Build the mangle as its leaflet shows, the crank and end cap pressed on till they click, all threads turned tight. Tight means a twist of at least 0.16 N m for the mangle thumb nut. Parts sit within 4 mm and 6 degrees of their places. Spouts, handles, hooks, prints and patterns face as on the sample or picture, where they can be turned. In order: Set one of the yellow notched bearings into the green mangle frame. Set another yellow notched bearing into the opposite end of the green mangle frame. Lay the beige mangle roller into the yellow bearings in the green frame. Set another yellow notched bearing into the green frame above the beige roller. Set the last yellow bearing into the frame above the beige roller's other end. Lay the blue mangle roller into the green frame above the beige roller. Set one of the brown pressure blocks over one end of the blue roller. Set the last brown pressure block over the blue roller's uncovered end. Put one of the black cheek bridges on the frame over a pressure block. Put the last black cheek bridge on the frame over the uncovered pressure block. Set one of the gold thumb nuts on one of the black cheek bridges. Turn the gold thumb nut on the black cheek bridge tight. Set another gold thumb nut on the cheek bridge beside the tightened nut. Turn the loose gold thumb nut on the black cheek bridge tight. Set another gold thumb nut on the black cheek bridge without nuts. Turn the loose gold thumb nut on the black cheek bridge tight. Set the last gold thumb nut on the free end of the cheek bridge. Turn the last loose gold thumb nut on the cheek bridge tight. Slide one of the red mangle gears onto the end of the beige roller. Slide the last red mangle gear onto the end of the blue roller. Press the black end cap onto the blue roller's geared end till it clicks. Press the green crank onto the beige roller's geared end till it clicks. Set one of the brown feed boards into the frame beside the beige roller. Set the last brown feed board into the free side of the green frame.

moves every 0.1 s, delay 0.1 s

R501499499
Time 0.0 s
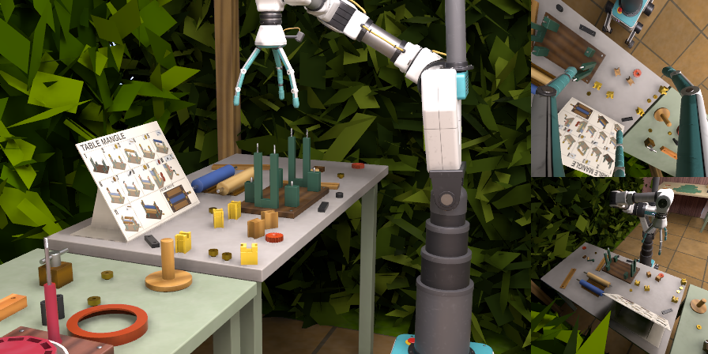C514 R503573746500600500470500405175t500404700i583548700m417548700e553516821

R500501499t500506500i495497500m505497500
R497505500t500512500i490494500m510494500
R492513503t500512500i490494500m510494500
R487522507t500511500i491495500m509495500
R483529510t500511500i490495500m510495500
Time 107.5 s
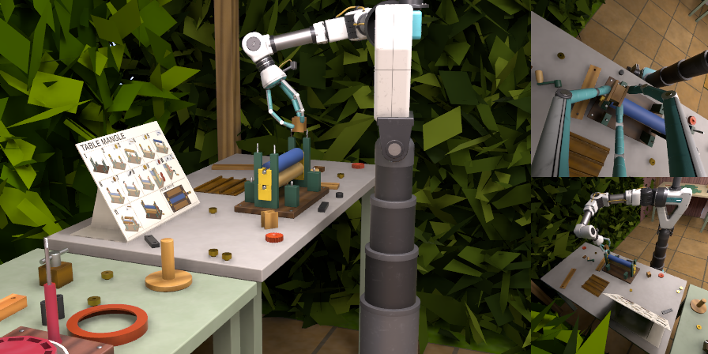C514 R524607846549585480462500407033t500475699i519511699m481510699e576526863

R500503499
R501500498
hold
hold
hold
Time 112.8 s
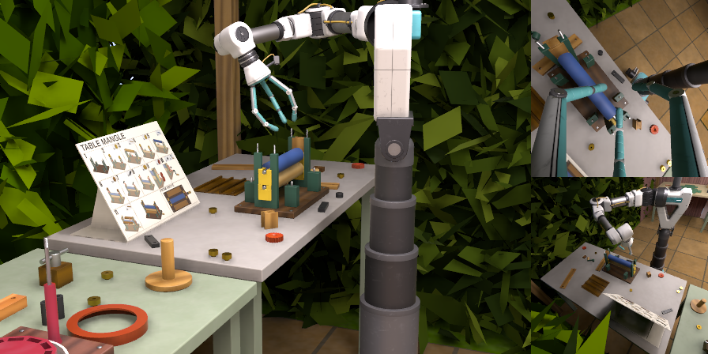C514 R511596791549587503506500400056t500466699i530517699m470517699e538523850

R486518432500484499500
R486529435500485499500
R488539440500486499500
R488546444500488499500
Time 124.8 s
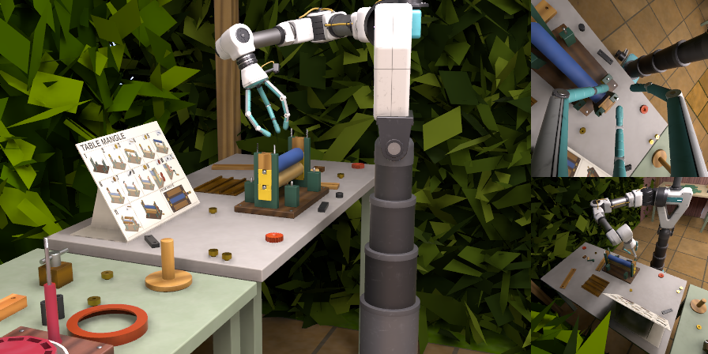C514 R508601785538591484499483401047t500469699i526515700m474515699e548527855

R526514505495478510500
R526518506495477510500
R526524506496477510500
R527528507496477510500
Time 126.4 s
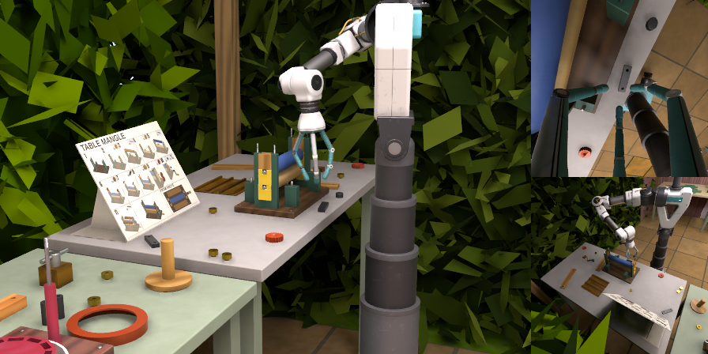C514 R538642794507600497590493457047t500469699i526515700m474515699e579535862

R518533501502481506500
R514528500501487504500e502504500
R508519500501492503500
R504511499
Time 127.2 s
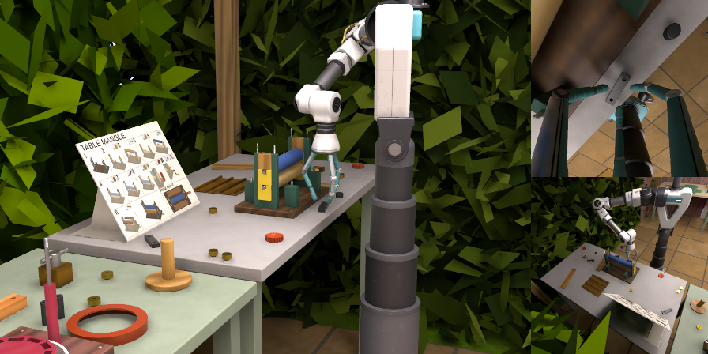C514 R543655795500600500598500478047t500469699i526515700m474515699e578537862

hold
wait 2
R501503498t500502499i497498499m503498499
R502507498t500507499i491495498m509495498
R502511498t500501500i497499500m502499500
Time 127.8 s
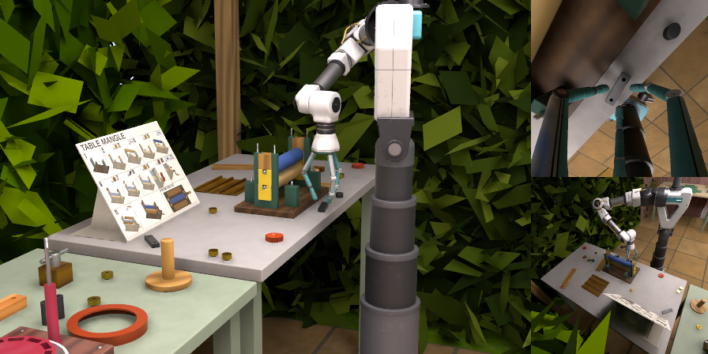C514 R543656794500600500598500478040t500472699i523513699m477513698e578538862

R502513499t500499501i502502501m497502501
R501513499i505503501
R501511498t500502500i498499500m502499500
R500507499t500505500m504498500
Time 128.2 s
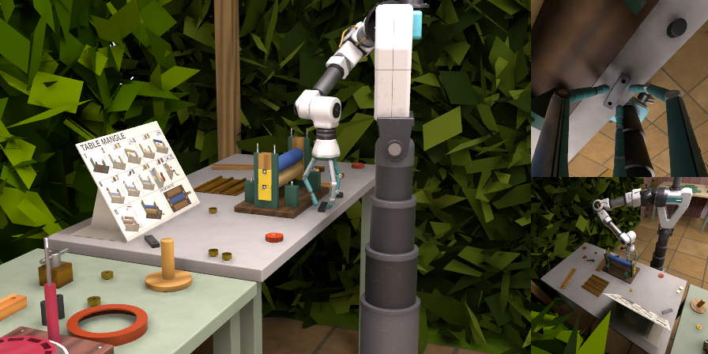C514 R544661794500600500598500478043t500472699i524514699m476514699e576540861

hold
Rt500504499i496497499m505497499
Rt500501500i500499500m501500500
Rt500504499i496497499m504498499
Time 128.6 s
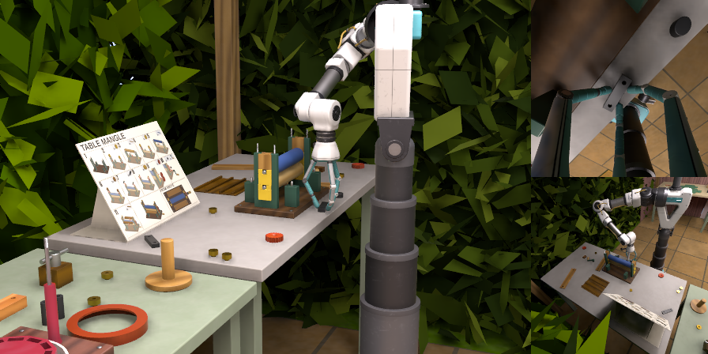C514 R543662795500600500598500478032t500477699i519511699m481511699e575540861

Rt500506499i493496498m507496498
Rt500506498i492496498
Rt500506498i493496498m506496498
Rt500507499i495495499m504496499
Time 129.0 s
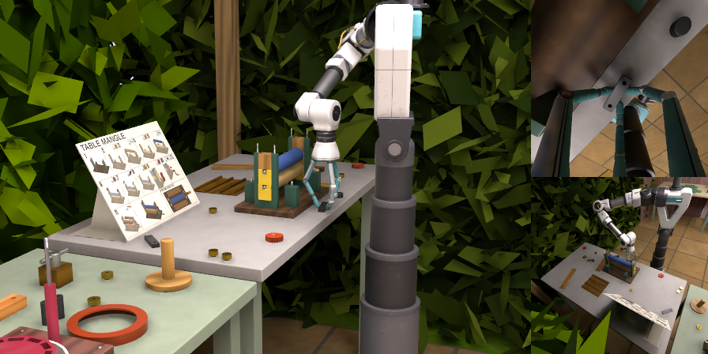C514 R543662795500600500598500478026t500479698i516510698m484510698e575540861

Rt500506499i496495499
hold
hold
R500493499
R500487501500499500500i496494498
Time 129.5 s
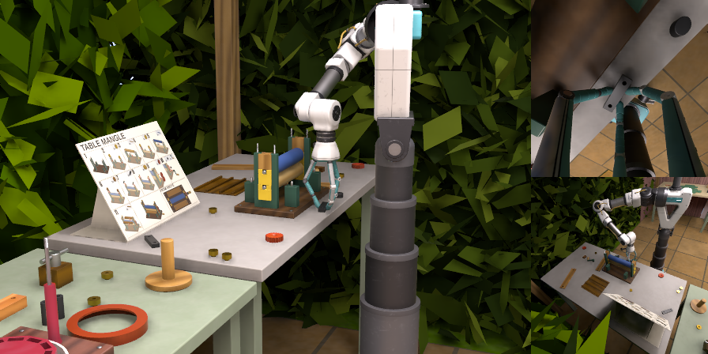C514 R543662795500600500598500478026t500479699i516510699m485510698e576540861

R498478506500494500500
R496473513500487500500
R493468520500481500500i495496498m505496498
R492466524500478500500
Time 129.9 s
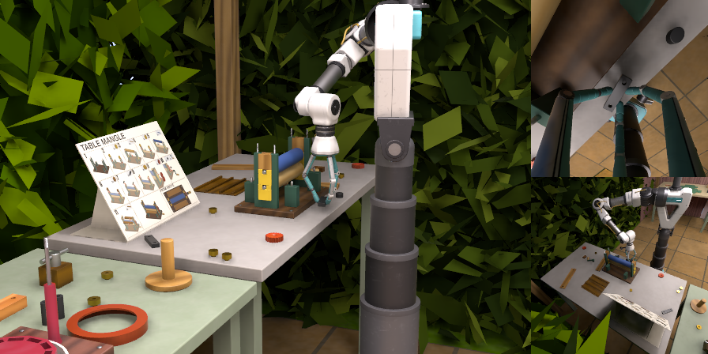C514 R542655797500600500599500486026t500479699i516510698m485510698e582535862

R491465526501477500500
R491463526501476500500
R490461526501476500500
R490459527500475500500
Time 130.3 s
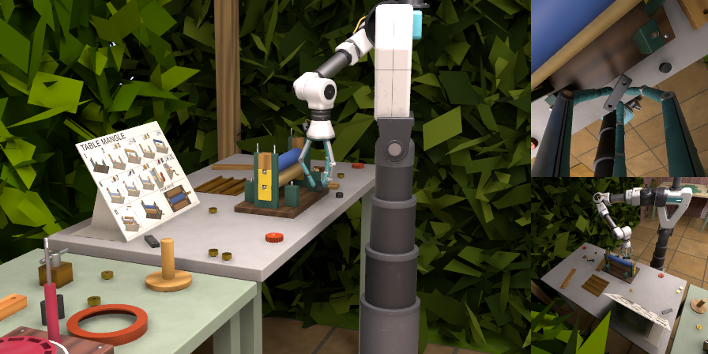C514 R539644806500600500599500512025t500479699i516510698m485510698e594529863

R489456527500475500500
R489453527500475500500
R488449527501476500500
R487446527501476500500e528494495
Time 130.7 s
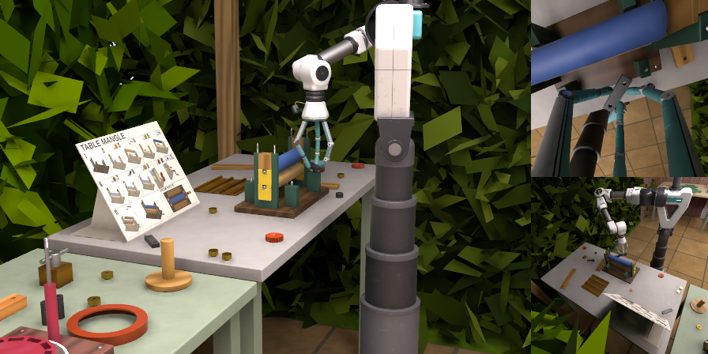C514 R535630815500600500592500539025t500479699i516510698m485510698e604524861

R487449528500476500500e523497495
R488455530500475499500e519499495
R489464532500475499500
R490471534501475499500
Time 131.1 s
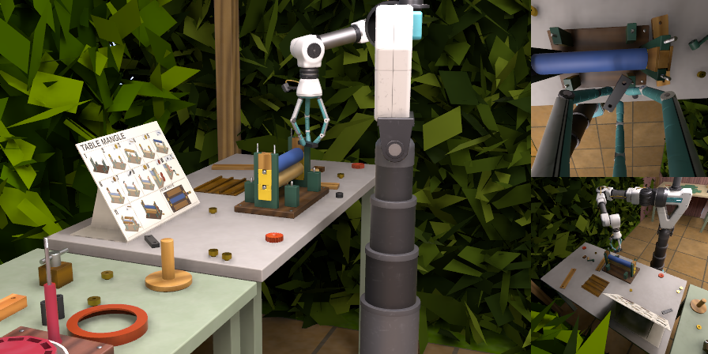C514 R531614825500600501578499562025t500479699i516510698m485510698e610524860

R491476535501476500500
R492480536501476500500
R492485537500476500500
R493489536500477500500
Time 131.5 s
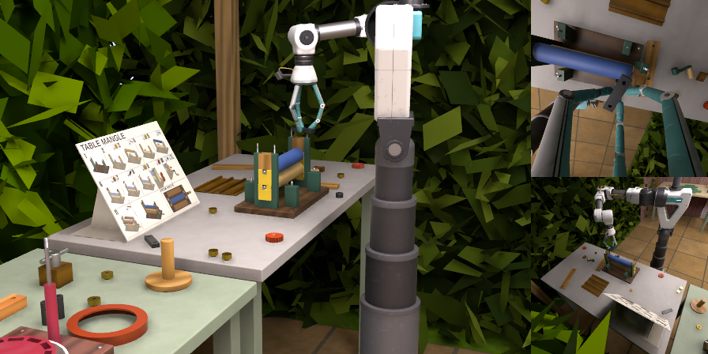C514 R528606837500600501558499581025t500479699i516510698m485510698e612523859

R494496530501480500500
R496502523501485500500
R498504513501491500500
R499503505
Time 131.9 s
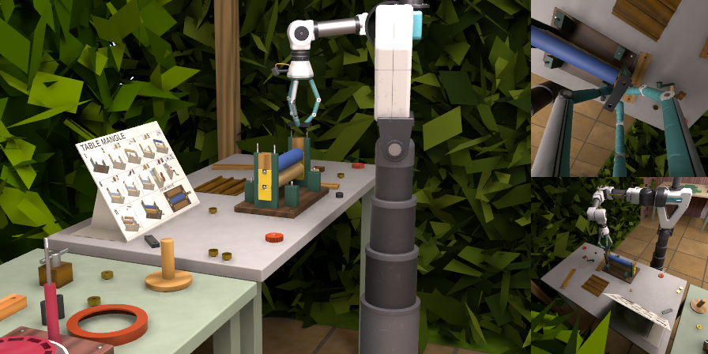C514 R525606848501600501539499592025t500479699i516510698m485510698e612523859

hold
hold
hold
R501499499
hold
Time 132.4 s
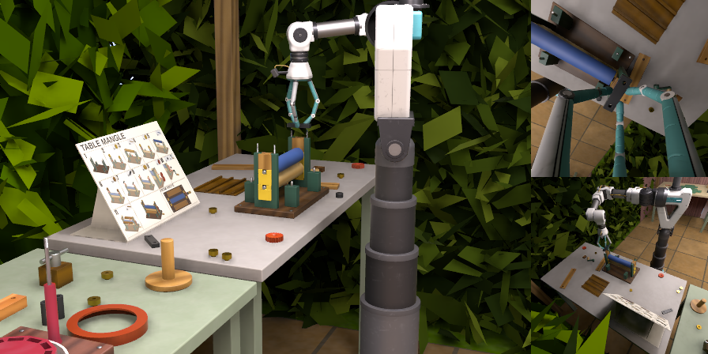C514 R525606848500600502538498593025t500479699i516510698m485510698e612523860

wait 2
R501500498500500501500
R502502498501501502500
R502504498
R502506499
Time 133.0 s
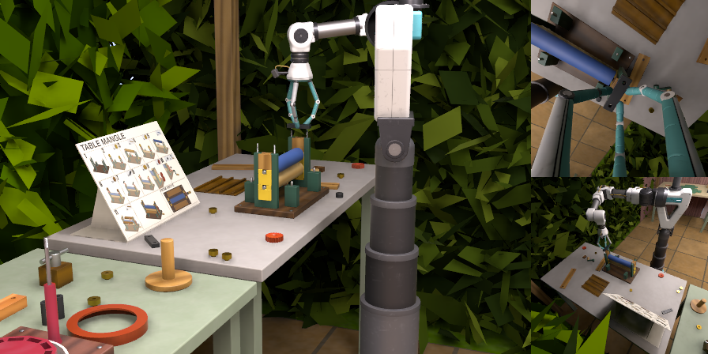C514 R525607848499600502538498592025t500479699i516510698m485510698e613523859

R501508498500500501500
R501510498
R500512498
R501513499
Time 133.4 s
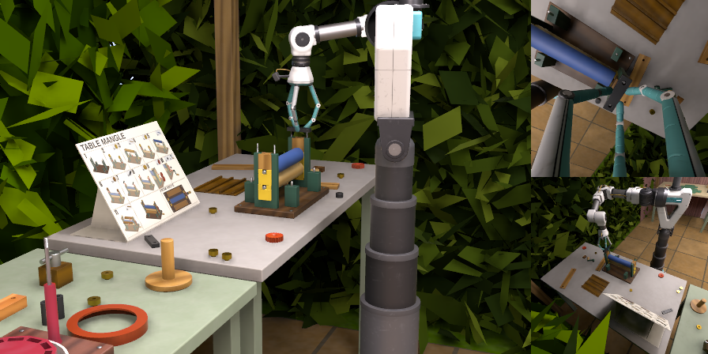C514 R525611848498600502538498592025t500479699i516510698m485510698e613523859

R500512499
R500510499
hold
R501502498
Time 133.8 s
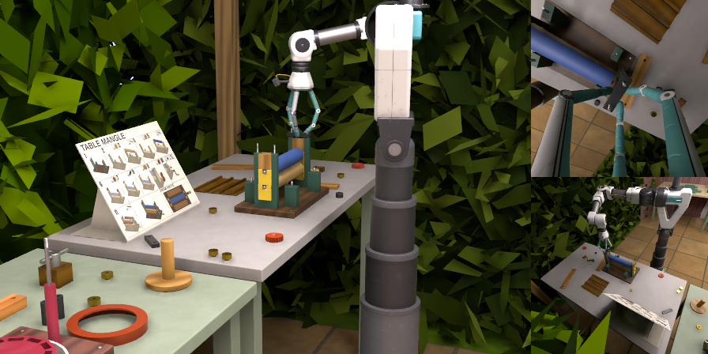C514 R525615848498600502538499592025t500479699i516510698m485510698e612523859

hold
hold
Rt500503499i497498499m502498499
Rt500499500i499500500m499500500
Ri501500500m499500500
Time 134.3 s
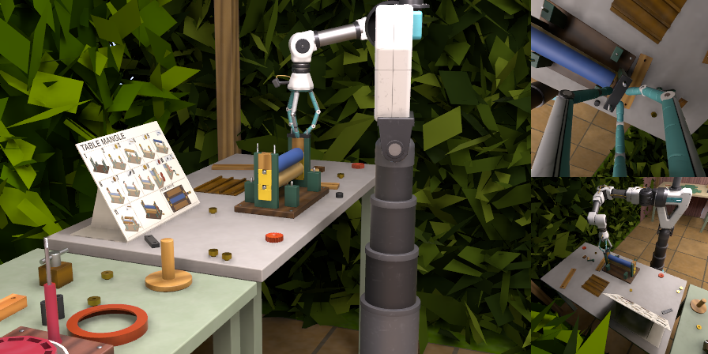C514 R525615848498600502538499592026t500479699i516511698m485511698e612523859

Rt500498500i502500500m498501500
Rt500498500i503501500m498501500
Rt500497500i503501500m497501500
Rt500496500i505503500m495502500
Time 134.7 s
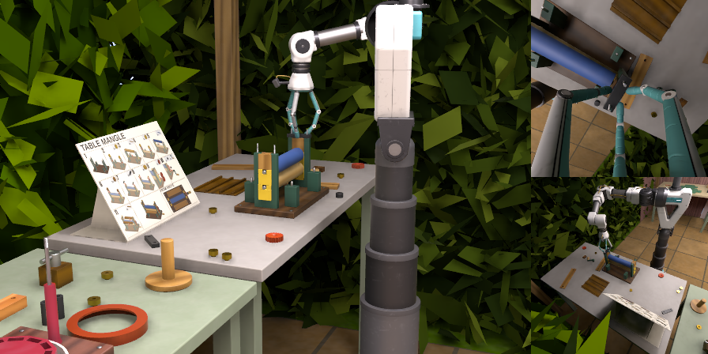C514 R525615848498600502538499592032t500476699i518512699m482512698e612523859

Ri505502501m494502501
hold
Rm497501501
Ri501500500
Rt500499501
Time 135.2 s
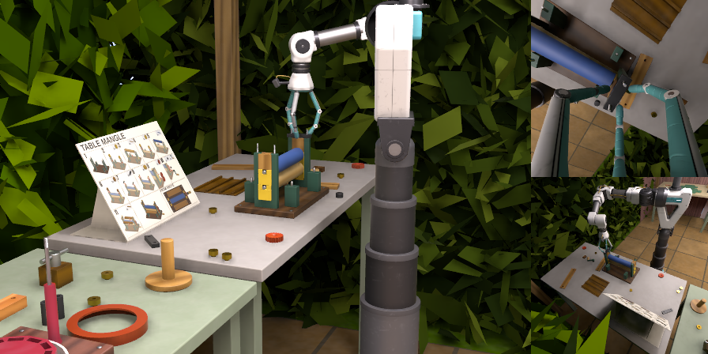C514 R525615848498600502538499592042t500472700i524514699m476514699e612523859

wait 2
R501492499e504503500
R500485499t500498499i503502500m497501500
R499476497500501500500
R496472494t500498500
R486480485500504500500
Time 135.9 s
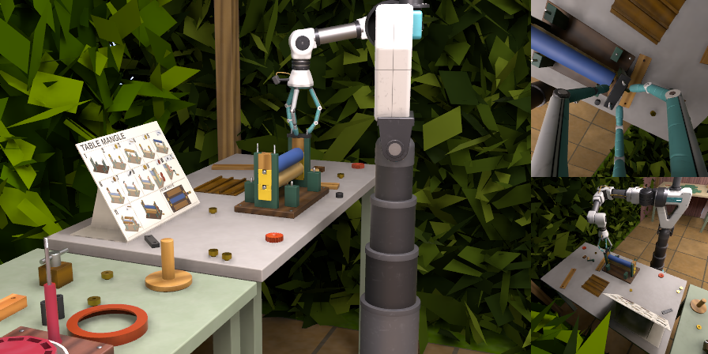C514 R525610848498600502539499592047t500470699i526515699m474515699e613523859

R475492476500506500500
R463504464500509500500
R454510457500511500500
R449513453500512500500
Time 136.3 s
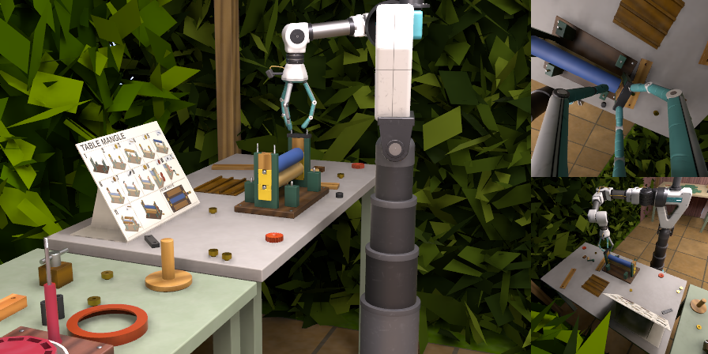C514 R515608839499600502547499588048t500469700i527515699m473515699e600524862

R447515452499512500500
R446516453499511500500
R446517453499510500500e427508495
R445517454500510501500
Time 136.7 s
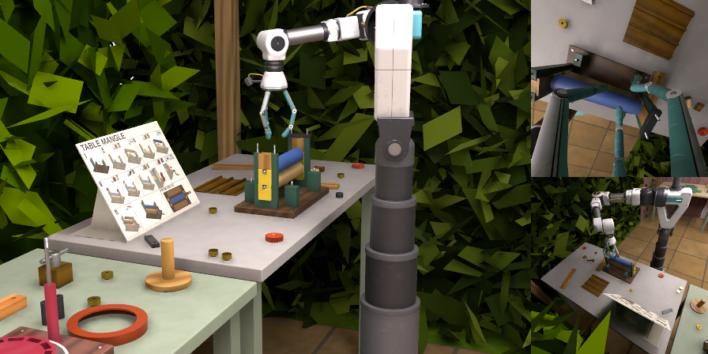C514 R499613825499600502557499582048t500469700i527515699m473515699e575528862

R445518455500510501500
R447519454500510501500
R450521452500511501500
R455523448500513501500
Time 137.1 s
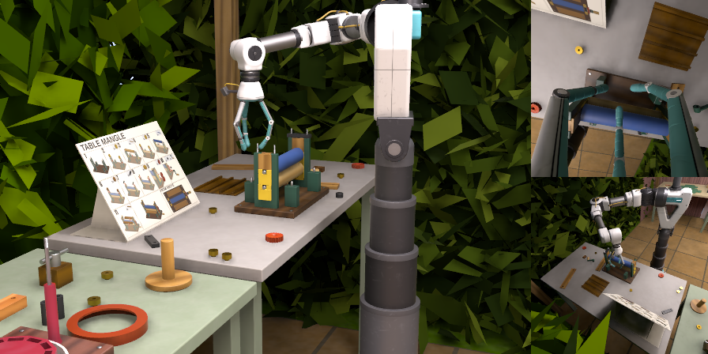C514 R481620810500600501566499576048t500469700i527515699m473515699e551531857

R461526445500514501500
R469527443499515501500
R476527445499515501500
R481522453499512501500e464513474
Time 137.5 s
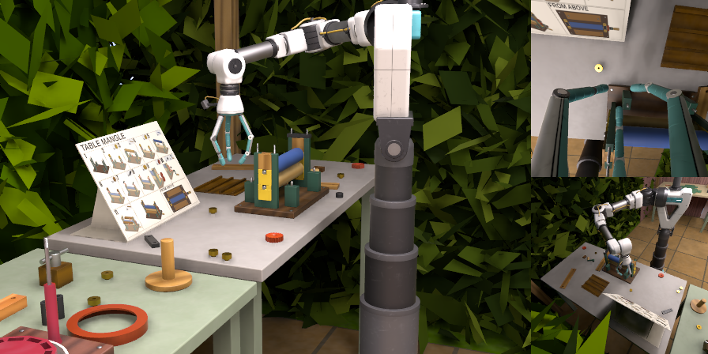C514 R469628793500600501577499564048t500469700i527515699m473515699e533537846

R484517464e472510478
R488509478
R493504489
hold
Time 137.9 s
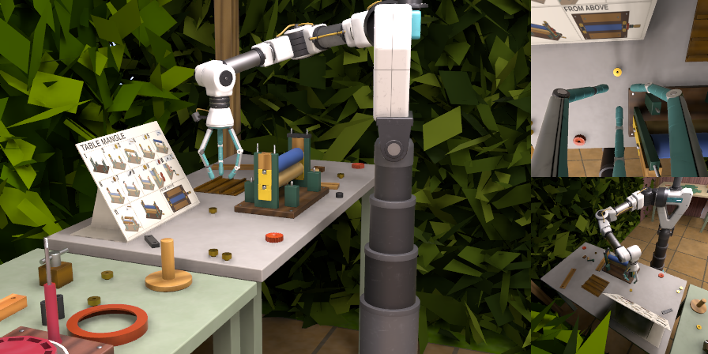C514 R463634782500600501582500557048t500469700i527515699m473515699e526539840

hold
R501499499500500500500
hold
hold
B500501501
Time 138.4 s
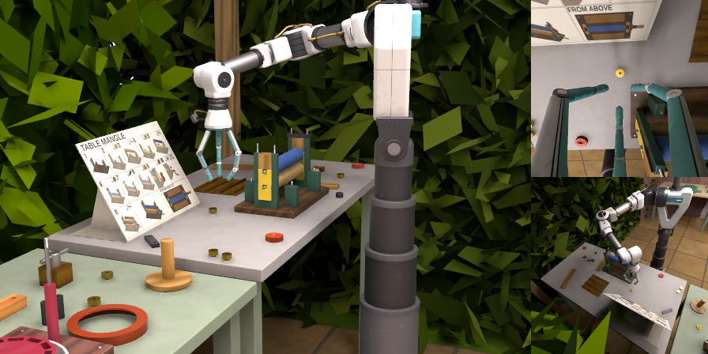C514 R463634781499600501582500557048t500469700i527515699m473515699e526540840

B500501511
B501502528
B501502545
B501502551
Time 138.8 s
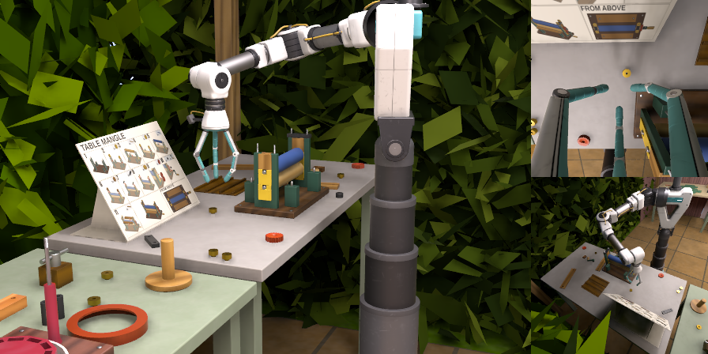C514 R459634772499600500578500563048t500469700i527515699m473515699e517540835

B501502545
B501501528
R502498500
hold
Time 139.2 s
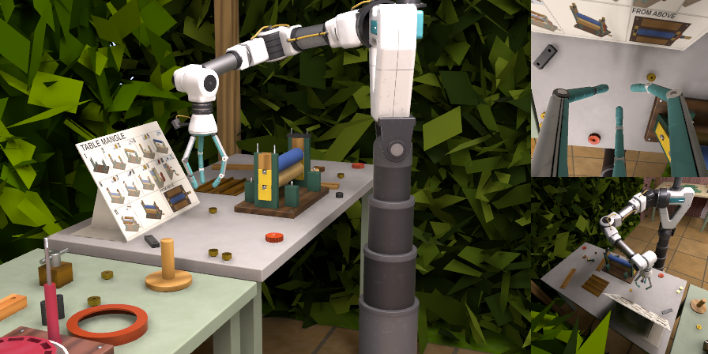C514 R453634760500600501572500570048t500469700i527515699m473515699e506540828

hold
hold
hold
hold
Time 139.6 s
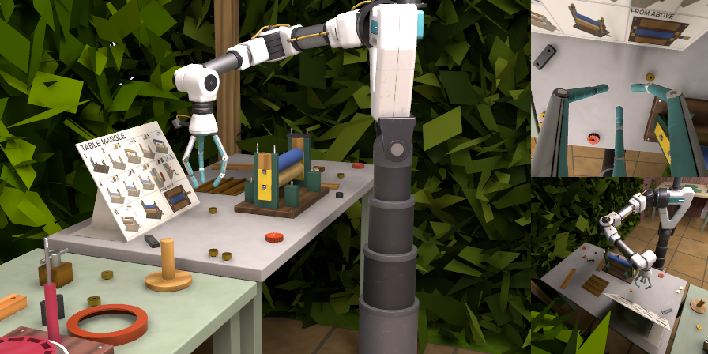C514 R454634761499600500572500570048t500469700i527515699m473515699e506540829

R500495496
R497492493500501500500
R489496483500503500500
R481503471500505500500
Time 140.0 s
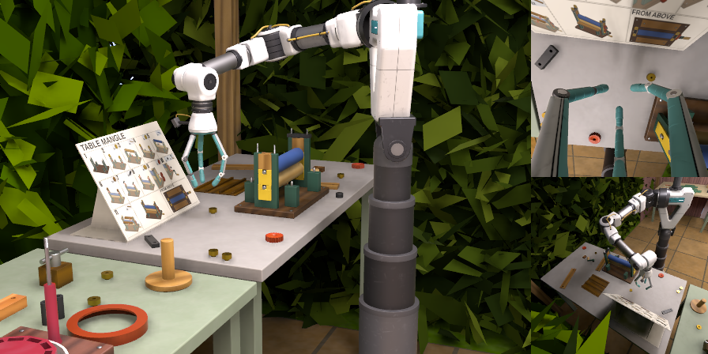C514 R452633759499600500573500569048t500469700i527515699m473515699e505539827

R473512458500507500500
R467518450500509500500
R464523446500511500500
R464526445500513501500
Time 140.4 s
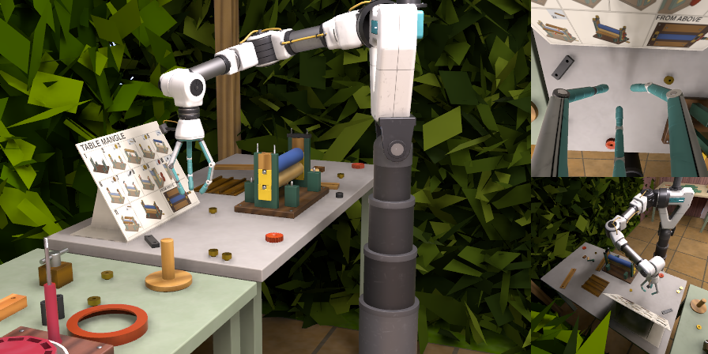C514 R443638745500600500579499562048t500469700i527515699m473515699e496544812

R464528445500514501500
R465528445500514501500
R465526446500513501500
R467523449500511501500
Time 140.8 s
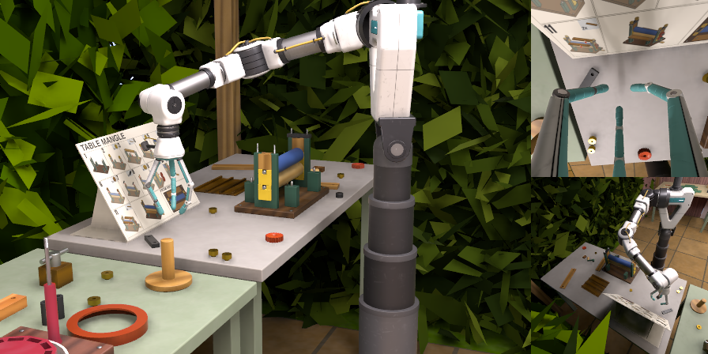C514 R431648727501600500587499549048t500469700i527515699m473515699e488551790

R474521458500508501500
R482518470500506501500
R491513483
R496508493
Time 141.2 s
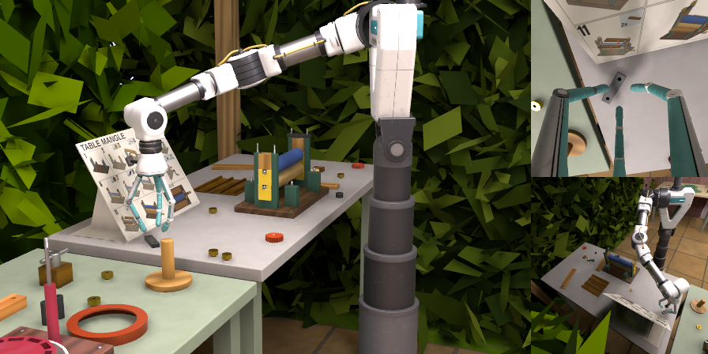C514 R423654715501600500591499542048t500469700i527515699m473515699e486555772

hold
hold
hold
hold
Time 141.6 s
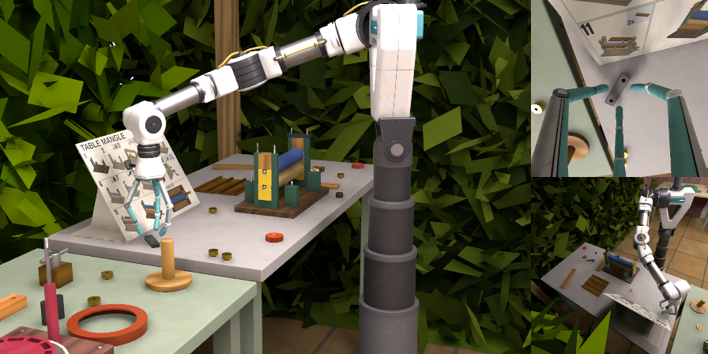C514 R423655715500600500591500541048t500469700i527515699m473515699e486555771

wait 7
R502505499
R503511499
R503516498
R502516498
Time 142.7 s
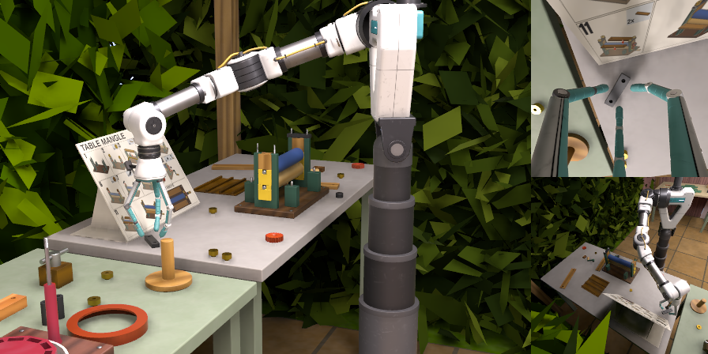C514 R423658715500600500591500541048t500469700i527515699m473515699e487557771

R502512498
hold
hold
Rt500503500i498499500m502499500
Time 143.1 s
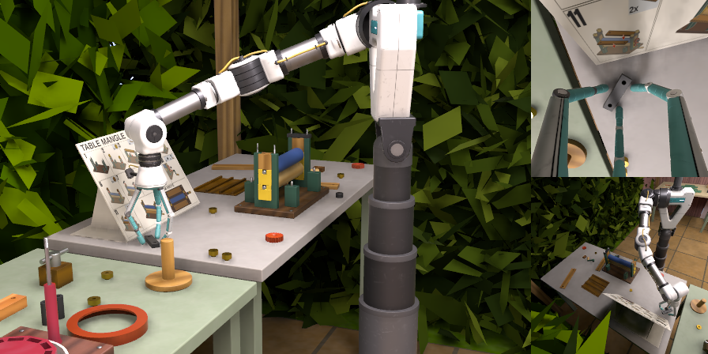C514 R423662715500600500591500541048t500469700i527515699m473515699e487558769

Rt500509500i493496500m507496500
Rt500512500i490494500m510495500
Rt500512500i490494500m510495500
Rt500505500i496498500m508495500
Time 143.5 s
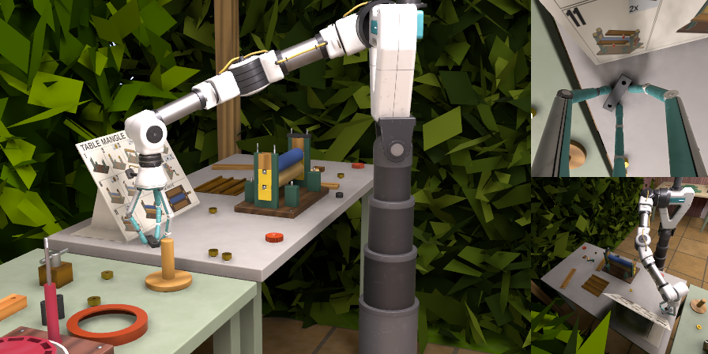C514 R423662715500600500591500541031t500479700i519511700m481511699e487558769

Rt500499500i499499500m499500500
Rt500506498i494496498m505496498
Rt500510496i490493496m508494496
Rt500510497i491494497
hold
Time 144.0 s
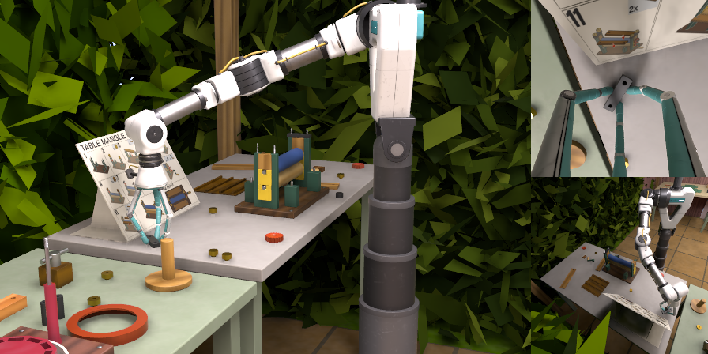C514 R423662715500600500591500541026t500481699i516511699m484511699e487559769

Ri493493498m507494498
hold
hold
R501492500
R504486502500499500500
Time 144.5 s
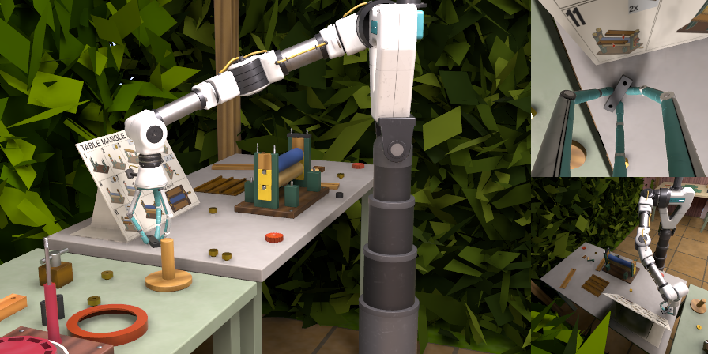C514 R423662715500600500591500541026t500481699i516511700m484511699e487558769

R512478510500497500500
R524473520500493500500i494492497m506493498
R535469531500490500500
R543466537500488500500
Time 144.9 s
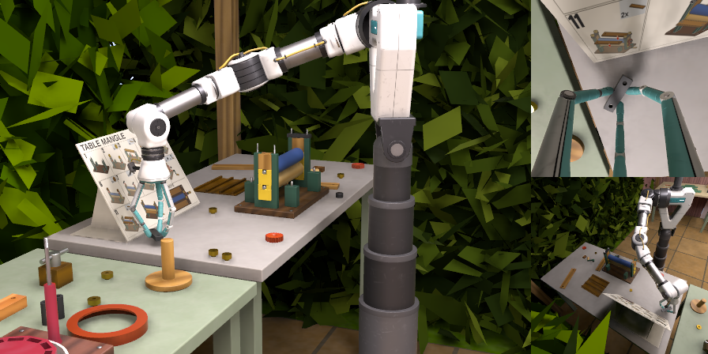C514 R427655718500600500589500545026t500480699i516510699m484511699e487554782

R547465541501488500500
R549465542501487500500
R548465542501487499500
R548465542501486499500
